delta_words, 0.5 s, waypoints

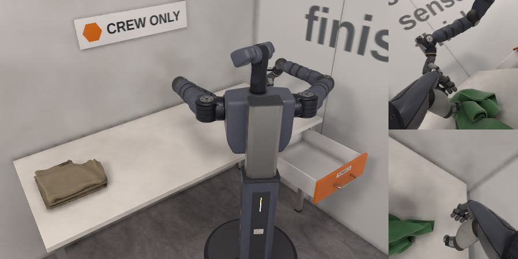R 438 924 2006, 1 100 -5, -33 5 94, 46, tips 15 16 124, 21 78 125, 4 77 125, -13 79 122, -28 81 109. L 308 985 1871, 66 73 17, -71 68 -18, 24, tips 15 -28 124, 21 -66 125, 4 -69 125, -12 -66 122, -27 -68 110. Base. Camera 1877, -2 51 86, 100 4 0

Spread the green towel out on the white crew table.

R right 0 close 1t500500500i500500500m500500500r500500500 L left 4 down 2 near 1 close 7t500500501i500503501m500503500r499502500l500502500 B500500500
